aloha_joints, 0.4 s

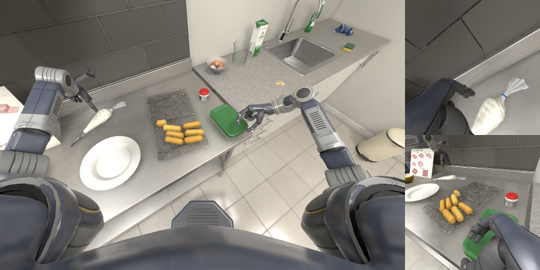R joints 58 54 -69 75 101 -86 -22, 462 -187 137, -46 45 -77, 71 71 0, 36, tips 15 23 124, 23 73 125, 6 74 125, -10 40 66, -21 39 59. L joints 60 70 -66 57 40 -67 36, 596 555 142, 0 -1 -100, -74 -67 1, 88, tips 15 6 124, 23 -95 127, 7 -99 125, -10 -40 66, -21 -39 60. Torso joints 693. Base. Head 0 58. Camera 103 1 640, 53 0 -85, 0 -100 0
[1.045, 1.220, -1.155, 0.992, 0.695, -1.164, 0.629, 0.91, 0.015, 0.006, 0.124, 0.023, -0.095, 0.127, 0.007, -0.099, 0.125, -0.010, -0.040, 0.066, -0.021, -0.039, 0.060, 1.016, 0.949, -1.201, 1.317, 1.759, -1.493, -0.386, 0.37, 0.015, 0.023, 0.124, 0.023, 0.073, 0.125, 0.006, 0.074, 0.125, -0.010, 0.040, 0.066, -0.021, 0.039, 0.059, 0.693, 0.000, 0.000, 0.000, 0.000, 1.013]

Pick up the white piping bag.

[0.845, 1.224, -1.180, 0.637, 0.538, -1.100, 0.980, 0.92, 0.015, 0.006, 0.124, 0.024, -0.100, 0.125, 0.007, -0.100, 0.125, -0.010, -0.040, 0.065, -0.021, -0.039, 0.060, 1.020, 0.946, -1.202, 1.321, 1.758, -1.492, -0.386, 0.42, 0.015, 0.020, 0.124, 0.023, 0.074, 0.125, 0.006, 0.075, 0.125, -0.010, 0.041, 0.066, -0.021, 0.039, 0.059, 0.694, 0.000, 0.000, 0.000, 0.000, 1.013]
